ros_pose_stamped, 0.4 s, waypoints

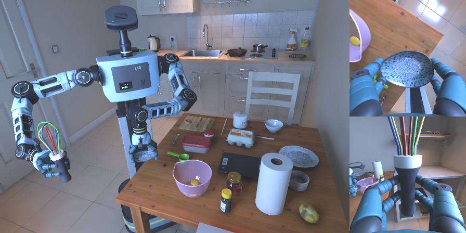R 519 -370 282, 77 64 0, 64 -77 0, 21, tips 19 -19 130, 19 19 130, -19 19 130, -19 -19 130. L 442 -51 170, 0 0 -100, -26 -96 0, 90, tips 19 51 131, 19 -55 132, -19 -51 131, -19 54 131. Base. Camera 1282 -173 788, -84 29 -45, 35 93 -7
right_pose: {position: {x: 0.5193, y: -0.3704, z: 0.2816}, orientation: {x: -0.664, y: -0.242, z: -0.664, w: 0.242}}
right_gripper: {position: 0.0210}
right_thumb: {thumb_x: 0.0186, thumb_y: -0.0186, thumb_z: 0.1298}
right_index: {index_x: 0.0186, index_y: 0.0186, index_z: 0.1299}
right_middle: {middle_x: -0.0186, middle_y: 0.0187, middle_z: 0.1300}
right_ring: {ring_x: -0.0186, ring_y: -0.0185, ring_z: 0.1299}
left_pose: {position: {x: 0.4424, y: -0.0507, z: 0.1697}, orientation: {x: 0.991, y: -0.132, z: -0.001, w: 0.000}}
left_gripper: {position: 0.0903}
left_thumb: {thumb_x: 0.0188, thumb_y: 0.0511, thumb_z: 0.1312}
left_index: {index_x: 0.0186, index_y: -0.0554, index_z: 0.1315}
left_middle: {middle_x: -0.0186, middle_y: -0.0509, middle_z: 0.1312}
left_ring: {ring_x: -0.0186, ring_y: 0.0539, ring_z: 0.1315}
base: {forward: 0.0000, left: 0.0000, turn_left: 0.000}

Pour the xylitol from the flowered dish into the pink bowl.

right_pose: {position: {x: 0.5191, y: -0.3704, z: 0.2820}, orientation: {x: -0.664, y: -0.242, z: -0.665, w: 0.242}}
right_gripper: {position: 0.0060}
right_thumb: {thumb_x: 0.0188, thumb_y: 0.0094, thumb_z: 0.1158}
right_index: {index_x: 0.0191, index_y: -0.0252, index_z: 0.0966}
right_middle: {middle_x: -0.0181, middle_y: -0.0252, middle_z: 0.0975}
right_ring: {ring_x: -0.0186, ring_y: 0.0245, ring_z: 0.0999}
left_pose: {position: {x: 0.4547, y: -0.0092, z: 0.1701}, orientation: {x: 0.988, y: -0.155, z: -0.001, w: 0.000}}
left_gripper: {position: 0.0757}
left_thumb: {thumb_x: 0.0188, thumb_y: 0.0410, thumb_z: 0.1320}
left_index: {index_x: 0.0186, index_y: -0.0375, index_z: 0.1334}
left_middle: {middle_x: -0.0186, middle_y: -0.0346, middle_z: 0.1321}
left_ring: {ring_x: -0.0186, ring_y: 0.0353, ring_z: 0.1330}
base: {forward: 0.0000, left: 0.0001, turn_left: 0.000}
